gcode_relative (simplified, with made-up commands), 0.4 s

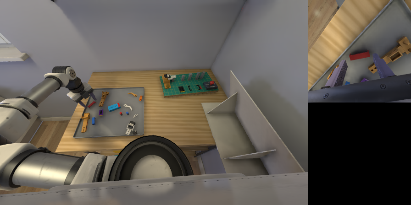R 645 380 43, 0 0 -100, 83 -56 0, 62. Base. Head -3 54. Camera 243 -4 570, 58 -3 -81, -6 -100 0

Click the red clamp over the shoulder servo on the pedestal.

G91 G1 X0.1 Y0.4 Z-18.6
